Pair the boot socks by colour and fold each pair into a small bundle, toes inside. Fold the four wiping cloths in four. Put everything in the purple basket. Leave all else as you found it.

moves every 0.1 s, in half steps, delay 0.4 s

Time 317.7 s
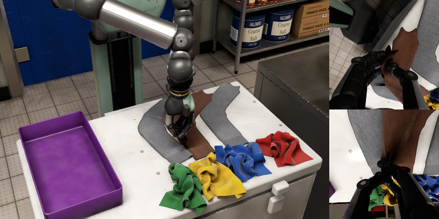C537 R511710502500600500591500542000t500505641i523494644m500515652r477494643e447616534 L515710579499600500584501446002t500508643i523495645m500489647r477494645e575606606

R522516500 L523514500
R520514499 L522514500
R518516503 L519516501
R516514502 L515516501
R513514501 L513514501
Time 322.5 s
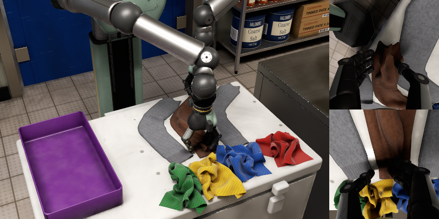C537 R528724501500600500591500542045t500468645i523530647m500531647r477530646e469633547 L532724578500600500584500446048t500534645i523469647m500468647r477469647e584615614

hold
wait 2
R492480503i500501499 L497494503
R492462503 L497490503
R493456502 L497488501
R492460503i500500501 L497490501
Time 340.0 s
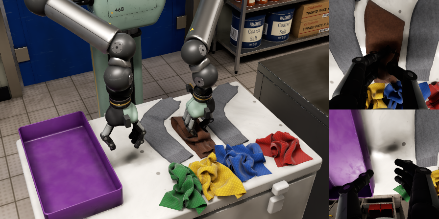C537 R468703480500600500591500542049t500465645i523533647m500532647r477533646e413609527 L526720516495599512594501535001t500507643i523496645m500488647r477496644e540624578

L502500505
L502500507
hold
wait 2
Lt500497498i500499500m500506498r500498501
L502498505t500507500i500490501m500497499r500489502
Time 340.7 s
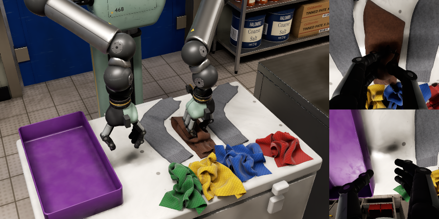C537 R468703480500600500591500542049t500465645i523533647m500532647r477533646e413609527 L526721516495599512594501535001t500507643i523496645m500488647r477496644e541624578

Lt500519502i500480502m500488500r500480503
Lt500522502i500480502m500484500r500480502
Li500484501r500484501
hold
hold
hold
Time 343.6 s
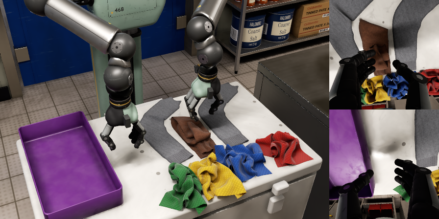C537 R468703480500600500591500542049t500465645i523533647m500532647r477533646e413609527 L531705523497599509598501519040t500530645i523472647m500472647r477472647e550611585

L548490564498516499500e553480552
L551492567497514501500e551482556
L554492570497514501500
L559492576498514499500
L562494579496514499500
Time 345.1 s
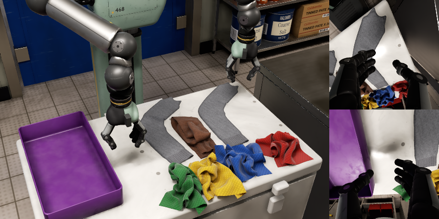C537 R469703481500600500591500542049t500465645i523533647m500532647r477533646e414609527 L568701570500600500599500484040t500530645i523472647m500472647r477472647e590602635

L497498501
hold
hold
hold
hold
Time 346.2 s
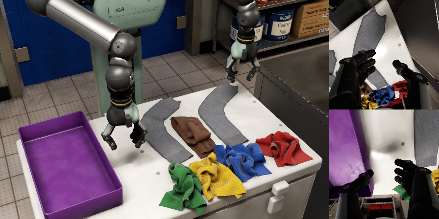C537 R474703483500600499591500542051t500465645i523533647m500534647r477533646e419609527 L568700569500600500599500484040t500530645i523472647m500472647r477472647e590602634

R571504527
R569504527496500499500
R565506525
R562504522497500497500
R557506520497500497500
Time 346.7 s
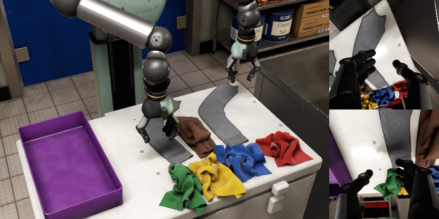C537 R496704490501600497591500542053t500464645i523534647m500535647r477534646e433611530 L568701569500600500599500484040t500530645i523472647m500472647r477472647e590602634

R550506519
R547506516498498499500
R544510515496500499500
R540516513
R539522511
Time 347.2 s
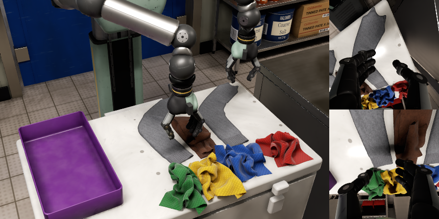C537 R514706496502600495591500542053t500464645i523534647m500535647r477534646e449615535 L568701569500600500599500484040t500530645i523472647m500472647r477472647e590602634

R537526510
R533530509
R523530507
R513528505
R503524503
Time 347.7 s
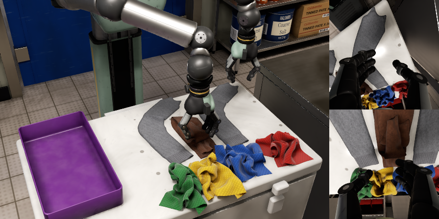C537 R527710500503600493591501542053t500464645i523534647m500535647r477534646e462621542 L568701569500600500599500484040t500530645i523472647m500472647r477472647e590602634

R497524503
R495522502
R495520502
R494518504
R494516504
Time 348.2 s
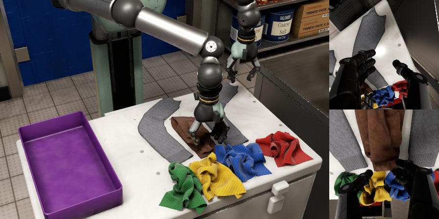C537 R534718501503600494591500542053t500464645i523534647m500535647r477534646e470630549 L568701569500600500599500484040t500530645i523472647m500472647r477472647e590602634

R494510504
hold
hold
R495498502
hold
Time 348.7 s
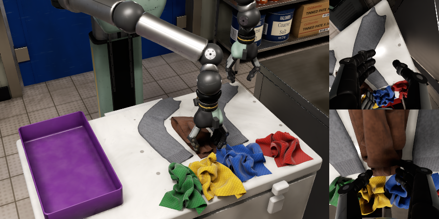C537 R534724501503600493591500542053t500464645i523534647m500535647r477534646e471633549 L568701569500600500599500484040t500530645i523472647m500472647r477472647e590602634

hold
R493500506
R492502510
R490502509
R488500508
hold
R494498504
hold
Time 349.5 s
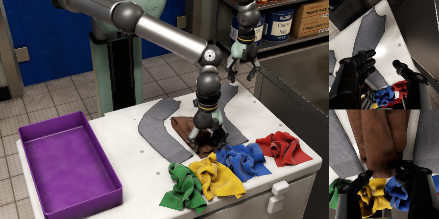C537 R533725502503600493591500542053t500464645i523534647m500535647r477534646e469633547 L568701569500600500599500484040t500530645i523472647m500472647r477472647e590602634

hold
hold
hold
R492500503
hold
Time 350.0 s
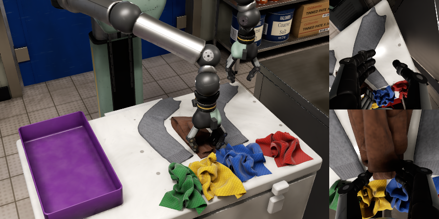C537 R533725502503600493591500542053t500464645i523534647m500535647r477534646e468633546 L568701569500600500599500484040t500530645i523472647m500472647r477472647e590602634

R493498502
hold
hold
hold
hold
hold
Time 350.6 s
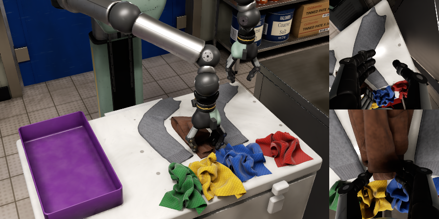C537 R532725502503600493591500542053t500464645i523534647m500535647r477534646e468632546 L568701569500600500599500484040t500530645i523472647m500472647r477472647e590602634

hold
R495500502
R495504502
R495506502
R497506503
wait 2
Ri500501501
R495506502t500501500i500499501m500498500r500499500
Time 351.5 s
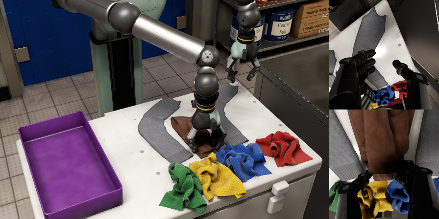C537 R532726502503600493591500542053t500464645i523534646m500535647r477534646e468633546 L568701569500600500599500484040t500530645i523472647m500472647r477472647e590602634

R495504502500500500500t500503500i500499500
Rt500501500
Rt500501500
Rt500505499i500497500m500497499r500497500
Rt500501500i500499501m500498500r500499500
R495504502t500502500
Rt500506499i500497500m500497500r500497500
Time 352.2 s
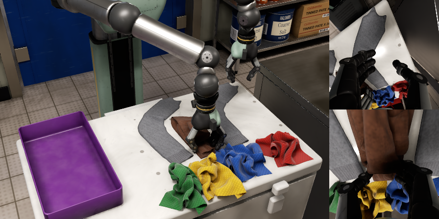C537 R532726502504600494591499542047t500467645i523533646m500532646r477533646e468633546 L568701569500600500599500484040t500530645i523472647m500472647r477472647e590602634

Rt500511498i500494500m500495499r500494499
R493506502m500495499
Rt500508498i500494500m500494499r500494499
R493504502t500504500i500495500r500496500
Rm500497500
Rt500500501
Rt500501501i500497501m500498501r500498501
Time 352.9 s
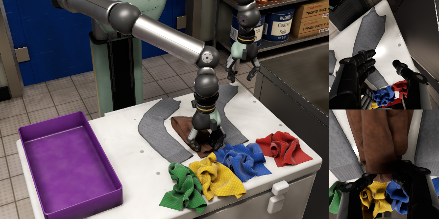C537 R532726502504600494591499542034t500476643i523529646m500527646r477528645e468633546 L568701569500600500599500484040t500530645i523472647m500472647r477472647e590602634

hold
Rt500502500i500497501m500498500r500498500
R493506502t500507498i500494500m500495499r500495499
Rt500508498m500494499r500494499
Rt500509497i500494499m500494499r500494499
R495504502t500507498i500495499m500495499r500495499
Rt500506499i500495500m500495500r500496500
Rr500496499
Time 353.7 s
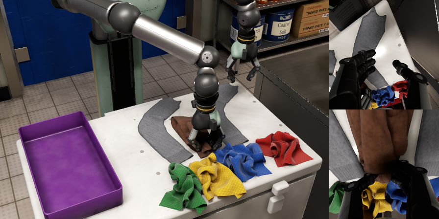C537 R532726502504600494591499542022t500481643i523522645m500521646r477522646e468633546 L568701569500600500599500484040t500530645i523472647m500472647r477472647e590602634

R496504500t500504500i500496501m500496500r500496500
Rt500504499i500496500m500496499r500496500
R493504502t500505499m500496499
Ri500497500m500496499r500497500
hold
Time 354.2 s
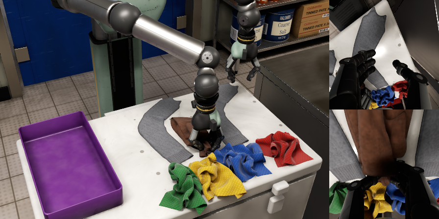C537 R532726502503600494591500542008t500489641i523516644m500515645r477516645e468633546 L568701569500600500599500484040t500530645i523472647m500472647r477472647e590602634

Rt500505498i500497500m500495499r500497499
R495506502
hold
R493504502m500495499r500498500
hold
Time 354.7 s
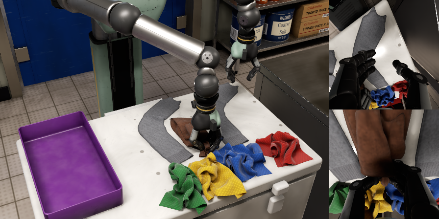C537 R532726502503600494591500542004t500491642i523511644m500513645r477511645e468634546 L568701569500600500599500484040t500530645i523472647m500472647r477472647e590602634

hold
Rt500505498i500498500
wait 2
Rm500494499
hold
Rt500506498r500498500
hold
Ri500498500
hold
R495498502500500500500m500494498r500498499
R495496502t500507497
R496494500m500493498
R495488502i500497499
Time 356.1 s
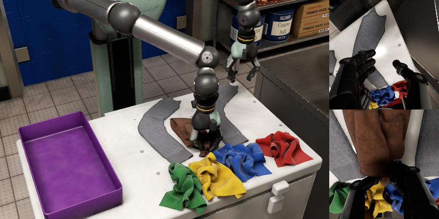C537 R532726502503600494591500542003t500491642i523510644m500513646r477509645e468633546 L568701569500600500599500484040t500530645i523472647m500472647r477472647e590602634

R496482505
R496480505r500498500
R494478504i500498500
R493476506496500499500
R493474508494500498500
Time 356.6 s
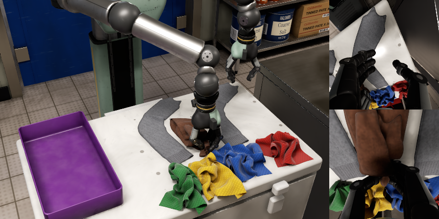C537 R532725502503600494591500542003t500492642i523509645m500513646r477509644e468632546 L568701569500600500599500484040t500530645i523472647m500472647r477472647e590602634

R489474511494498498500m500492498
R490470515494498498500
R488470519496500499500
R489470517496500499500t500507497i500498499r500498499
R491480512
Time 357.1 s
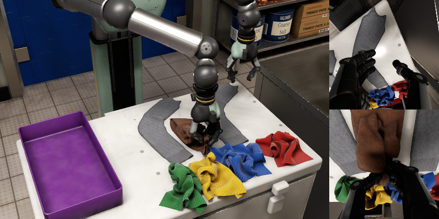C537 R532719503504600491590500543003t500492642i523508645m500513646r477508645e464627543 L568701569500600500599500484040t500530645i523472647m500472647r477472647e590602634

hold
hold
hold
hold
hold
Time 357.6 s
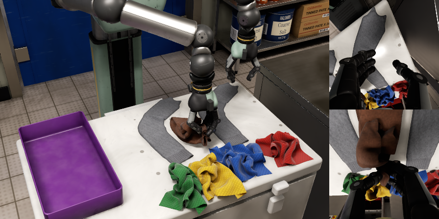C537 R530712507506599488590500543003t500492642i523508645m500513647r477507644e458621540 L568701569500600500599500484040t500530645i523472647m500472647r477472647e590602634

R499500502
hold
hold
hold
hold
hold
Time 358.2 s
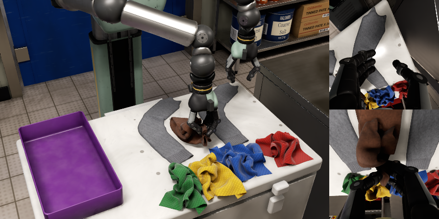C537 R530713506505599488590500543003t500492642i523507645m500513647r477507644e459621540 L568701569500600500599500484040t500530645i523472647m500472647r477472647e590602634

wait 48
R493486508496500499500
R488474515493500495500
R485470518491502495500
R484472520491502496500
R486478520493500497500
R488482521493500495500
R485488522493500497500
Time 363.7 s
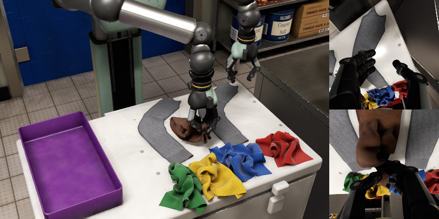C537 R529710508507599485590500543003t500492642i523507645m500513647r477507644e454617537 L568701569500600500599500484040t500530645i523472647m500472647r477472647e590602634

R482490523491500496500
R484490526491500495500
R483492528491500495500
R483494528491500496500e490490498
R483496528491500496500e491486501
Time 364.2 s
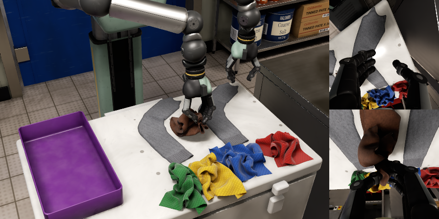C537 R527705513510597478590500543003t500492642i523507644m500513647r477507644e449614536 L568701569500600500599500484040t500530645i523472647m500472647r477472647e590602634

R483498528489500496500
R483500528490500494500
R483502528491500495500
R483506528493500497500
R485508527493500497500
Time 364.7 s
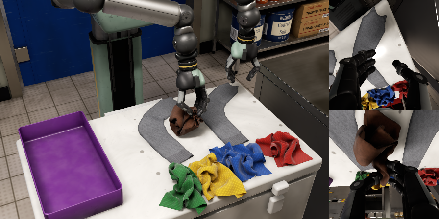C537 R523704520514594469590500543003t500492642i523507644m500513647r477507644e444610534 L568701569500600500599500484040t500530645i523472647m500472647r477472647e590602634

R485512527491500496500
R485514527491500496500
R486516525493500495500
R485516522493500495500
R485518522493500497500
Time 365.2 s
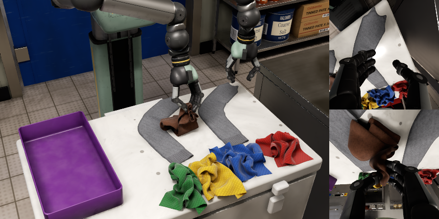C537 R519705527518590461590500543003t500492642i523507644m500513647r477507644e443609534 L568701569500600500599500484040t500530645i523472647m500472647r477472647e590602634

R488520521493500497500
R490520520494500498500
R490524520494500498500
R490522515494500498500
R492514510
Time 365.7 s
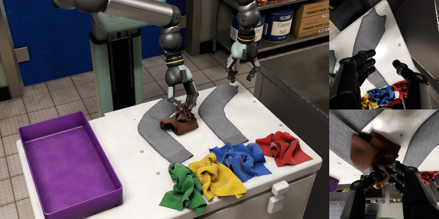C537 R516710533522587455590500543003t500492642i523507644m500513647r477507644e445611535 L568701569500600500599500484040t500530645i523472647m500472647r477472647e590602634

R497504503498500499500
hold
R497498501
hold
hold
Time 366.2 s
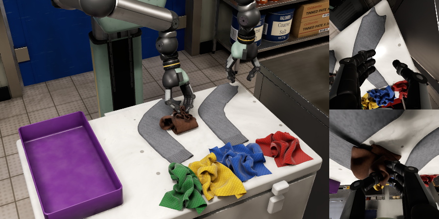C537 R514715537523584451590500543003t500492642i523507644m500513647r477507644e449615536 L568701569500600500599500484040t500530645i523472647m500472647r477472647e590602634

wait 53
R493504502
R490510503
R490514503e501504498
R490512503
R492506503
hold
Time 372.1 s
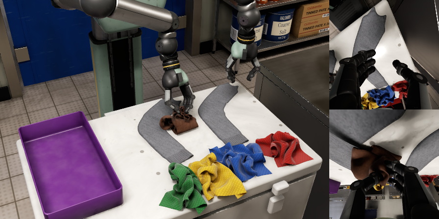C537 R514716537523584450590500543003t500492642i523507644m500513647r477507644e450615536 L568701569500600500599500484040t500530645i523472647m500472647r477472647e590602634

hold
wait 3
R500498500
hold
hold
R497498501
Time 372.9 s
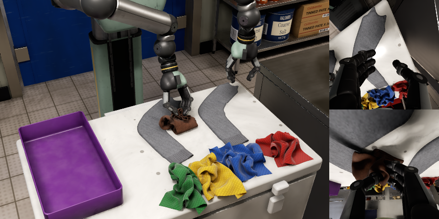C537 R513719537523584450590500543002t500492642i523507644m500513647r477507644e450616536 L568701569500600500599500484040t500530645i523472647m500472647r477472647e590602634

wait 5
Rt500506498i500500501m500493497r500499500
Rt500497500i500506501m500500498r500506501
Rt500486502i500515502m500509499r500515502
Rt500481503i500518502m500513500r500518502
Rt500480502i500514501m500512501
Rt500483501
Rt500488500
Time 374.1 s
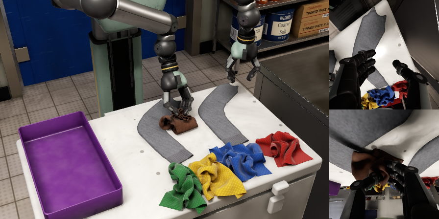C537 R513718537523584450590500543007t500489643i523512645m500514646r477512645e450616536 L568701569500600500599500484040t500530645i523472647m500472647r477472647e590602634

Rt500496500
Rm500499500
Rt500505499i500498499m500497499r500498499
Rt500510498i500495499m500495499r500495499
Rt500514497i500493499m500493499r500493499
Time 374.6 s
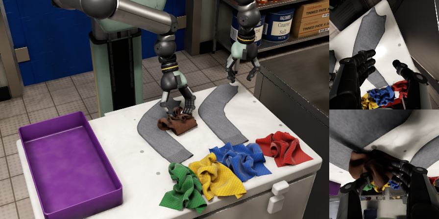C537 R513718537523584450590500543040t500468645i523526647m500526647r477526647e450616536 L568701569500600500599500484040t500530645i523472647m500472647r477472647e590602634

Rt500511498m500495499
Rt500505500
Ri500498500m500498500r500498500
Rt500499501
R497496503t500498501
R493484506503500499500t500498501i500500501r500500501
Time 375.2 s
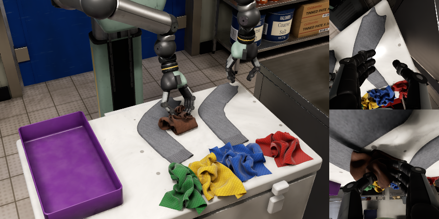C537 R513718537523584450590500543021t500480642i523520645m500519646r477519646e450616536 L568701569500600500599500484040t500530645i523472647m500472647r477472647e590602634

R491472512506500500500t500498501e492470505
R491468513507500503500t500498501m500500501e495454513
R493470512505500504500e494462510
R494472510506500502500t500496501i500505500m500506501r500505500e488476504
R493474506507500503500t500498500i500503500m500504500r500504500
R493476502509500504500t500495500i500506500m500506500r500506500
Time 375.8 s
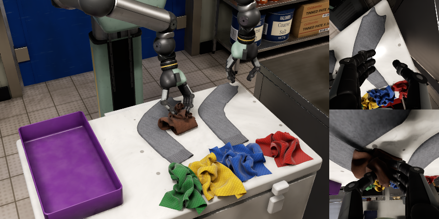C537 R512716538523585452590499543021t500479644i523519646m500518646r477518646e449612536 L568701569500600500599500484040t500530645i523472647m500472647r477472647e590602634

R492478499511500504500t500493500i500508500m500508500r500508500
R489480496513500505500t500490500i500510500m500510500r500510500
R481480488514500508500t500488500i500511500m500511500r500511500
R472482483516500508500t500488500i500512500m500512500r500512500
R463482479517500506500t500487500i500512500m500512500r500512500
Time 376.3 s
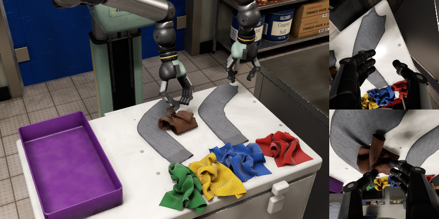C537 R511709541521588458590500543029t500476645i523522646m500522647r477522647e445605537 L568701569500600500599500484040t500530645i523472647m500472647r477472647e590602634

R454482474517500506500
R449484470514500508500t500494500
R443486463514500508500e439496487
R439486459516500508500e435494490
R432486454516500508500
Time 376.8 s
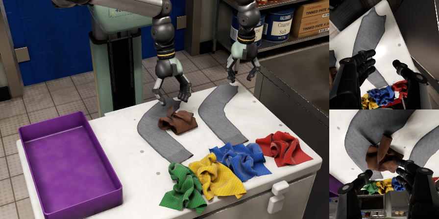C537 R505704537515594471590499543059t500461645i523538647m500538647r477538647e434603533 L568701569500600500599500484040t500530645i523472647m500472647r477472647e590602634

R427488450514500508500
R424492447515502506500
R418492440517502506500
R416494440516500508500e446502501
R419494439514500508500e458500503
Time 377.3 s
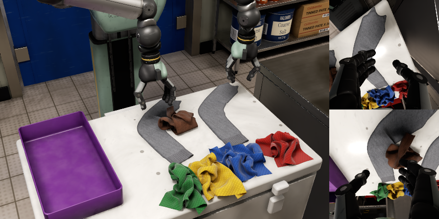C537 R490700527508599485590499543069t500456645i523542647m500543647r477543647e416602530 L568701569500600500599500484040t500530645i523472647m500472647r477472647e590602634

R450496463
R481498488501500503500
hold
hold
R501498503500500500500
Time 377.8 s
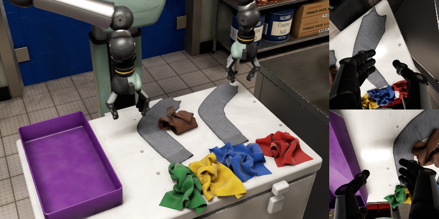C537 R468699511502600499590499543069t500456645i523542647m500543647r477543647e398604529 L568701569500600500599500484040t500530645i523472647m500472647r477472647e590602634

hold
L480498486t500496500i500504500m500504500r500504500
L447498458t500498500i500501500m500502500r500502500
R497500501 L426500441500502500500t500494498i500503499m500504499r500504499
L420502439t500498500i500502500m500502500r500502500
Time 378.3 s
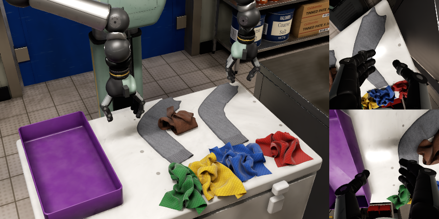C537 R466698509501600500590499543069t500456645i523542647m500543647r477543647e398604529 L568701569500600500599500484040t500530645i523472647m500472647r477472647e590602634

L425502443t500497500e453496426
L430502447t500501501i500500501
L436504454t500499500i500501500m500502500r500502500
L438504455497502501500t500501500m500501500r500501500
L445506459
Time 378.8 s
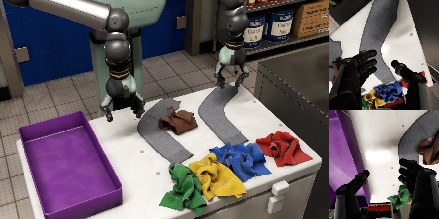C537 R466699509501600500590499543069t500456645i523542647m500543647r477543647e398604529 L555701558500600501599500483033t500526644i523475646m500475646r477475646e583601620

L447506460498502499500m500499500r500499500
L451508466
L456506470e461506463
L460510476e462506466
L461516479
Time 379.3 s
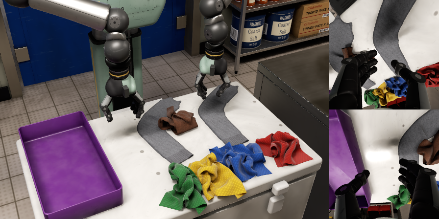C537 R466698509501600500590499543069t500456645i523542647m500543647r477543647e397604529 L536703543500600500598500482032t500526645i523476647m500477647r477477647e569603602

L465522480
L470528482
L476530489
L487528495
L496524500
